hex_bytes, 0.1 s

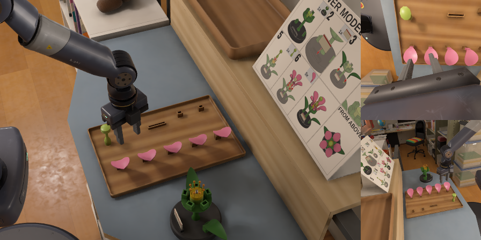R -138 964 854, 1 100 0, 76 -1 65, 43. Base. Camera 1098, 0 73 68, 100 0 0

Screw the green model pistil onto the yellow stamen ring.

93C7EF83A80C7FE81E9C4800800800
